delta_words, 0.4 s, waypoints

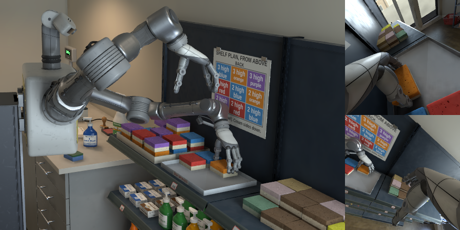R 75 317 1582, 0 100 0, 95 0 30, 104, tips 9 -10 133, 25 112 135, 7 113 135, -11 113 131. L 219 698 1930, -10 99 -7, -50 1 86, 94, tips 9 6 133, 25 -105 136, 7 -105 135, -11 -107 131. Base. Camera 733, 1 25 97, 100 -3 0

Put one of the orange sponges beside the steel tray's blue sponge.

R right 0 L right 1 up 3 tipaway 4 open 9t499509498i500491498m500490499r500492499 B500500500
